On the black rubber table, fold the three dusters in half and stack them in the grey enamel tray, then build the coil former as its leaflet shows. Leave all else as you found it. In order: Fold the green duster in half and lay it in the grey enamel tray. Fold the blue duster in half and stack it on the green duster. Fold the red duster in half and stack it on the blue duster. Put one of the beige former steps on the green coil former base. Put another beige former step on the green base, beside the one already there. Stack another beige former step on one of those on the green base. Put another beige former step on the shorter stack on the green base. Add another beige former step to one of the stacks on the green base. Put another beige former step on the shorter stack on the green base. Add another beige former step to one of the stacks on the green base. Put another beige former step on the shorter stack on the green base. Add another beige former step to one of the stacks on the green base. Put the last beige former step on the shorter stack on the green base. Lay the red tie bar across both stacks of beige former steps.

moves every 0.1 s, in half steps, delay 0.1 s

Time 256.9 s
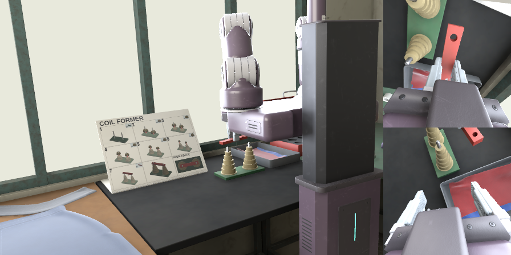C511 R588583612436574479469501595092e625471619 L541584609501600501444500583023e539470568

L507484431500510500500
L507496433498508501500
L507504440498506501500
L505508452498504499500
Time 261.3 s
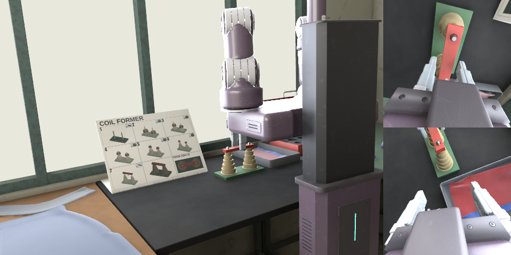C511 R588583612436574479469500595092e625471619 L543590591500600500450500587042e541468563

L499484498501500498503
L499474498
L499460498500500500510
L501440496
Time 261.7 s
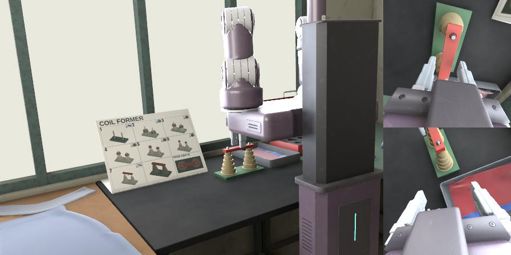C511 R588583612436574479469500595092e625471619 L543586591501600500450500587052e541465560

L497434495500504500512
L489440488500512500500
L469452477500520500516
L442460463498526501500
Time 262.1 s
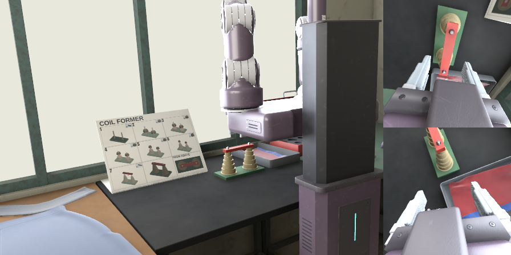C511 R588583612436574479469500595092e625471619 L542574590501600501455499589077e539456552

L423470449498528501514
L418480443499530502500
L420488444499530502500
L426492448498530501500
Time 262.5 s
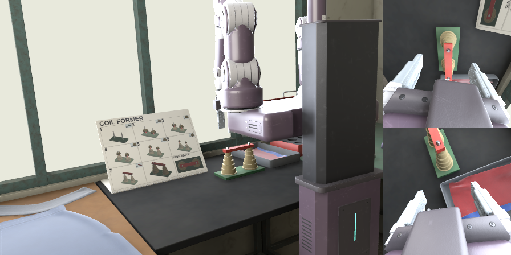C511 R588582612436574479469500595092e625471619 L525568579501600501477499597094e531451543

L429494451498532501500e468488482
L428496453499532504500
L428498453499532504500
L431498451499532502500
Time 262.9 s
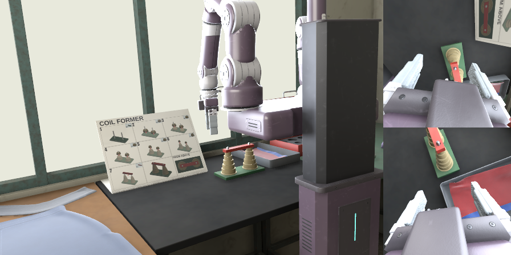C511 R588583612436574479469500595092e625471620 L511567569501600501500499600094e524449539

L431498451499532502500
L429498451499530504500
Re501500498 L433498452497530503500e463494492
L436498455497528503500
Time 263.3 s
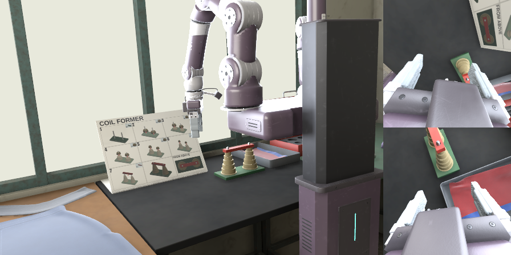C511 R588582612436574479469500595092e625471619 L498567561501600501519499598094e518448535

L446500462498524501500
L458500471499518502500
L474500480499512502500
hold
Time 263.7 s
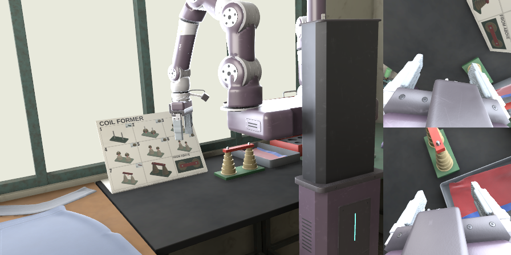C511 R588582612436574479469500595092e625471619 L488567555501600501534499594094e513448532

L497498495
hold
hold
L501500498 B497500500
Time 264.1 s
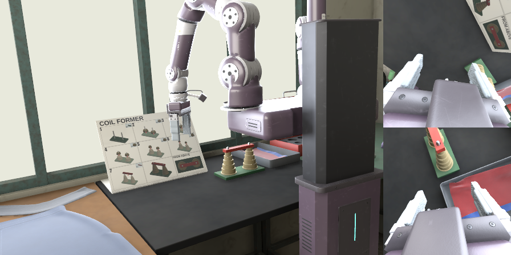C511 R588583612436574479469500595092e625471619 L488567554501600500535500594094e512448532

B488500500
B474500500
B461500500
B450500500
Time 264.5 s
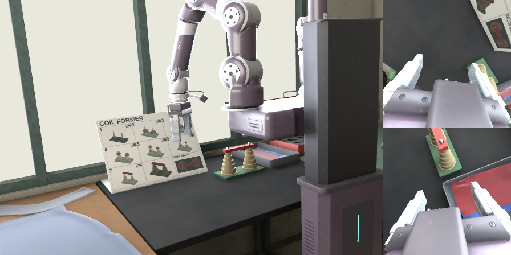C511 R590583607437574478469501595092e629470611 L490567549501600500535500594094e517448523

B442500500
B436500500
B434501500
B436501500
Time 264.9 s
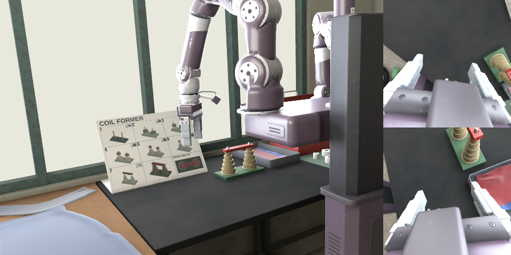C511 R601582583436574479469500595092e639470587 L501567525501600500535500594094e527448500

B441500500
B449500500
B459500500
B472500500
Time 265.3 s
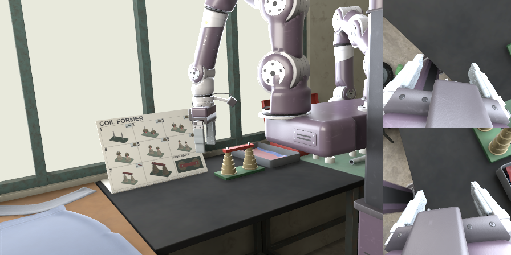C511 R611582560436574479469500595092e648471568 L511567501500600500535499594094e536448481

B486500500
hold
hold
hold
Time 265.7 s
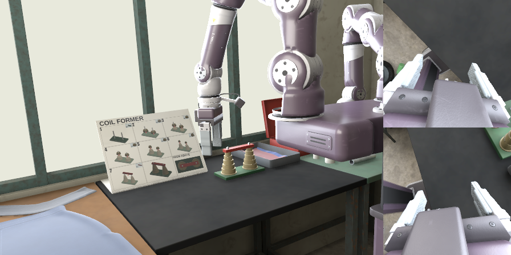C511 R613582557436574479469500595092e649471564 L512567499501600500535500594094e537448478

hold
hold
hold
hold
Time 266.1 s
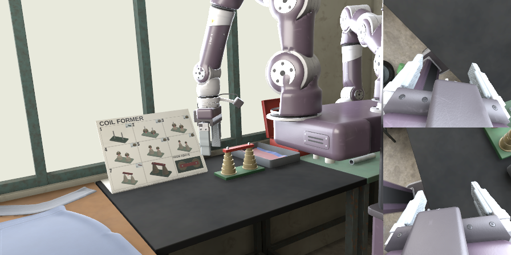C511 R613582557436574479469500595092e649471564 L512567499501600500535500594094e537448478

hold
hold
hold
hold
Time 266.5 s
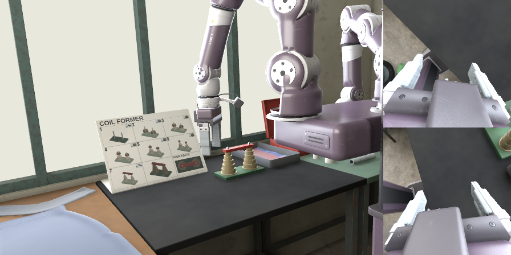C511 R612583557436574479469500595092e649471564 L512567499501600500535500594094e537448478

hold
hold
hold
hold
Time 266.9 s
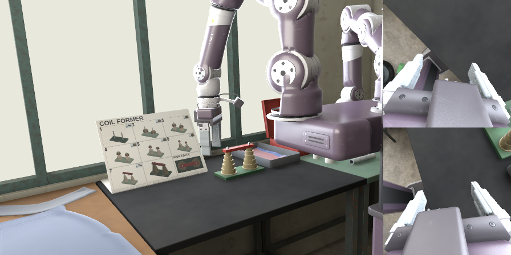C511 R612583557436574479469500595092e649471565 L512567499501600500535500594094e537448478

hold
hold
hold
hold
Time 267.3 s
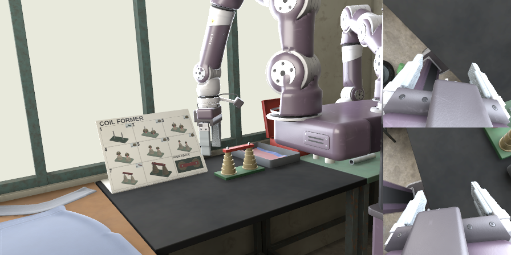C511 R612582557436574479469500595092e649471564 L512567499501600500535500594094e537448478

done
